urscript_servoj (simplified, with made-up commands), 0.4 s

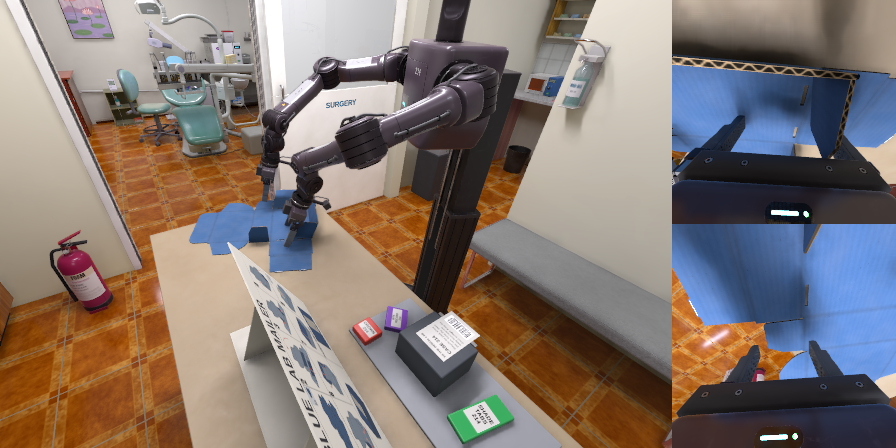R joints 84 24 -116 67 -50 -1 137, 610 -153 48, 23 7 -97, 0 100 7, 70. L joints 76 22 -112 86 -50 -31 149, 524 73 17, 38 0 -92, 1 100 0, 110. Torso joints 853. Base. Camera 479 922 635, -12 -81 -57, -99 13 2
right: servoj([1.4682, 0.4193, -2.0207, 1.1742, -0.8728, -0.0211, 2.3883])
right: rq_move(93)
left: servoj([1.3296, 0.3864, -1.9576, 1.5043, -0.8773, -0.5382, 2.6036])
left: rq_move(0)
set_torso([0.853])
set_base([0.000, 0.000, 0.0000])

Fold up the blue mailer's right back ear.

right: servoj([1.4512, 0.4028, -2.0232, 1.1368, -0.8628, -0.0133, 2.3756])
left: servoj([1.3059, 0.3709, -1.9738, 1.4607, -0.8414, -0.5248, 2.5766])
set_torso([0.851])
set_base([0.000, 0.000, -0.0001])
